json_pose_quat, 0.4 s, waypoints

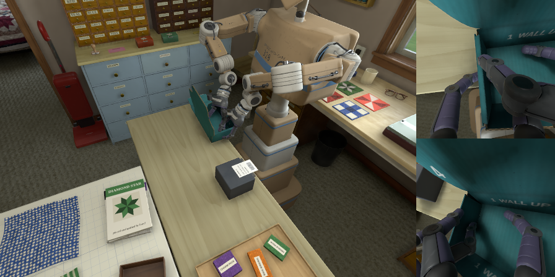R 445 55 55, 52 43 -73, 24 -90 -36, 76, tips 0 -50 146, 0 43 147. L 414 100 28, 47 -13 -87, -6 -99 12, 7, tips 0 10 143, 0 -13 146. Base. Camera 823 787 781, -31 -64 -70, -90 43 0
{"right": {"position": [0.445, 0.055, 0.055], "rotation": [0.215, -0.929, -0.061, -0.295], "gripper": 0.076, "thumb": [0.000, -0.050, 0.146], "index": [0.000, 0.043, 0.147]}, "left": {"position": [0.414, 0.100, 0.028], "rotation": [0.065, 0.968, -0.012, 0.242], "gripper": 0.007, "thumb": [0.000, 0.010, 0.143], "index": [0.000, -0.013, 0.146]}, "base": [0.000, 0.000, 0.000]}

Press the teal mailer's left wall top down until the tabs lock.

{"right": {"position": [0.445, 0.054, 0.059], "rotation": [0.199, -0.933, -0.068, -0.293], "gripper": 0.060, "thumb": [0.000, -0.034, 0.146]}, "left": {"position": [0.413, 0.100, 0.027], "rotation": [0.048, 0.970, -0.007, 0.239], "gripper": 0.000, "thumb": [0.000, -0.010, 0.133], "index": [0.000, 0.021, 0.126]}}
